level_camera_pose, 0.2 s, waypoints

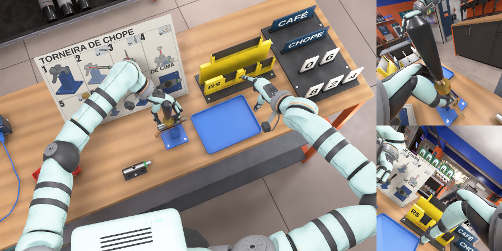R 182 1117 523, -33 91 24, -37 -36 86, 61, tips 13 -10 103, 13 89 104, 6 37 63. L -62 1209 473, 8 88 -46, -99 1 -14, 38, tips 13 -13 104, 18 -66 105, 3 -62 104. Base. Camera 2197, 0 94 35, 100 0 0
R545779381467591524463464586061t500500500i500500500m500500500 L485802368508588454401501486038t500500500i500500500m500500500 B500500500

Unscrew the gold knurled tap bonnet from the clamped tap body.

R546779380467591524463464586061i501500500 L485803368504588453400500492033t500495500i500502500m500498501
